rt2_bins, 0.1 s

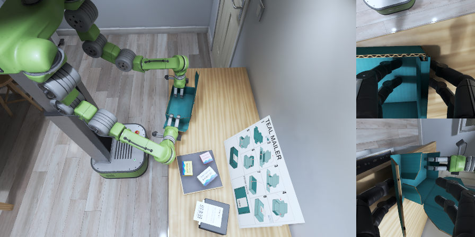R 490 -168 927, 19 86 -47, 10 46 88, 71, tips 19 -44 146, 18 43 147, -18 44 146, -18 -44 147. L 530 91 870, 3 4 -100, 25 97 5, 45, tips 18 30 147, 18 -31 147, -18 -33 147, -18 30 147. Base. Camera 495 -696 1867, 1 51 -86, 100 -3 -1

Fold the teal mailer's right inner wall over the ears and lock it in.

0 128 131 131 128 128 128 113 128 128 128 128 128 128 128 128 128 128 128 128 128 128 128 128 128 128 123 128 128 128 128 128 128 128 129 128 128 128 128 128 128 128
